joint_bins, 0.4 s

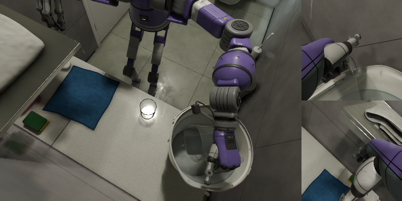R joints 164 29 -75 82 -87 109 -126, 474 -100 479, 0 0 -100, 100 0 0, 96, tips 15 -12 123, 21 106 124, 4 106 125, -13 107 122. L joints 140 49 -103 62 61 -41 57, 763 402 283, 51 -3 -86, -79 -41 -46, 0, tips 68 -94 79, 23 -45 58, 5 -45 55, -12 -44 55. Torso joints 374. Camera 819 202 834, -38 -5 -92, -25 97 5

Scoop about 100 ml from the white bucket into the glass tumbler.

128 128 128 128 128 128 128 255 128 128 128 128 128 128 128 128 128 128 128 128 136 127 129 117 152 129 118 0 128 128 128 128 127 127 128 127 126 128 128 126 128
